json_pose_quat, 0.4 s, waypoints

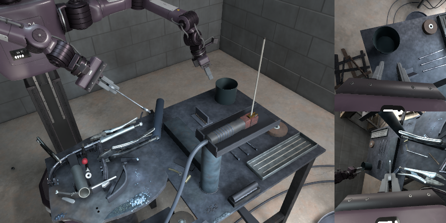R 434 214 1079, 24 62 -74, 29 -78 -56, 7. L 340 714 913, 23 32 -92, 93 -37 10, 36. Camera 1204 11 1597, -68 36 -63, 50 86 -5
{"right": {"position": [0.434, 0.214, 1.079], "rotation": [0.318, -0.929, -0.097, -0.164], "gripper": 0.007}, "left": {"position": [0.340, 0.714, 0.913], "rotation": [0.069, -0.805, -0.559, -0.188], "gripper": 0.036}}

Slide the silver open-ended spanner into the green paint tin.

{"right": {"position": [0.433, 0.214, 1.080], "rotation": [0.320, -0.928, -0.097, -0.165], "gripper": 0.000}, "left": {"position": [0.318, 0.834, 0.856], "rotation": [0.146, -0.799, -0.542, -0.215]}}
